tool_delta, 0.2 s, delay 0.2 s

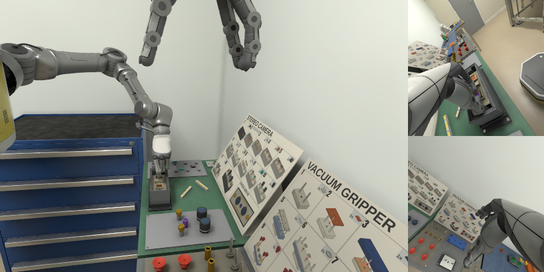R -10 11 341, 0 100 0, 98 0 19, 104, tips 9 -10 133, 25 112 135, 7 113 135, -11 113 131. L -151 451 852, 0 100 0, -22 0 98, 4, tips 17 -37 123, 18 -67 124, 7 -49 67, -11 -47 60. Base. Camera 509, 1 32 95, 100 -4 0

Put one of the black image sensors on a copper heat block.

R500500500 L501500503500500500496t501491497i501508496m500500500r500500500 B500500500
